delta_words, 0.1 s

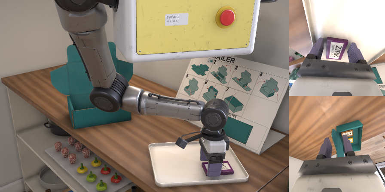R -36 353 1291, -1 100 -1, 23 -1 -97, 34. L 203 576 808, 0 100 0, -9 0 100, 70. Base. Camera 1402, 0 39 92, 100 0 0

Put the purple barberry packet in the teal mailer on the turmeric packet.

R right 0 L down 4 tipaway 0 close 5 B500500500
